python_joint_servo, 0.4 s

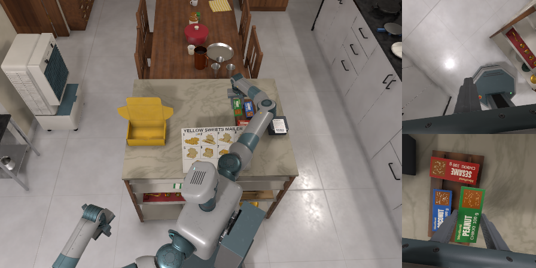R joints 90 95 -105 65 -90 80 29, 311 -881 79, -11 -7 -99, 83 54 -13, 56. L joints 95 58 -91 135 93 -90 77, 435 261 185, 0 0 -100, 0 -100 0, 0. Torso joints 747. Base. Camera -131 411 1637, 28 -50 -82, -85 -52 3
right.servo_j([1.575, 1.651, -1.837, 1.143, -1.579, 1.388, 0.500])
right.gripper.move(0.056)
left.servo_j([1.650, 1.006, -1.593, 2.355, 1.629, -1.573, 1.347])
left.gripper.move(0.000)
torso.move(0.747)
base.move(0.000, 0.000, 0.000)

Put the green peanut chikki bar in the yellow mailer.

right.servo_j([1.677, 1.668, -1.790, 1.451, -1.656, 1.527, 0.588])
right.gripper.move(0.044)
